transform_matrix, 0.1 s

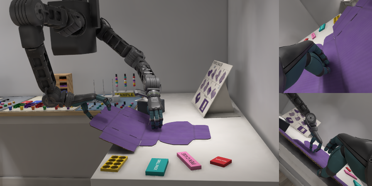R 207 -379 107, 57 18 -80, 76 25 60, 63, tips 15 8 124, 21 86 125, 4 86 125, -12 87 122. L 424 -282 20, 4 -16 -99, -23 96 -17, 9, tips 14 -36 124, 21 -59 126, 4 -60 125, -12 -60 122. Base. Camera 565 -1689 422, -14 98 -17, 99 13 -5
right matrix: -0.312 0.760 0.570 0.207 0.950 0.254 0.182 -0.379 -0.006 0.598 -0.801 0.107; gripper: 0.063; thumb: 0.015 0.008 0.124; index: 0.021 0.086 0.125; middle: 0.004 0.086 0.125; ring: -0.012 0.087 0.122
left matrix: -0.973 -0.227 0.037 0.424 -0.230 0.959 -0.164 -0.282 0.002 -0.168 -0.986 0.020; gripper: 0.009; thumb: 0.014 -0.036 0.124; index: 0.021 -0.059 0.126; middle: 0.004 -0.060 0.125; ring: -0.012 -0.060 0.122
base: 0.000 0.000 0.000

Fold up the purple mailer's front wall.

right matrix: -0.312 0.761 0.569 0.206 0.950 0.254 0.182 -0.379 -0.005 0.597 -0.802 0.107; index: 0.021 0.085 0.125
left matrix: -0.973 -0.230 0.036 0.412 -0.233 0.959 -0.164 -0.278 0.004 -0.167 -0.986 0.028; gripper: 0.017; thumb: 0.016 -0.027 0.126; middle: 0.004 -0.059 0.126; ring: -0.013 -0.060 0.122
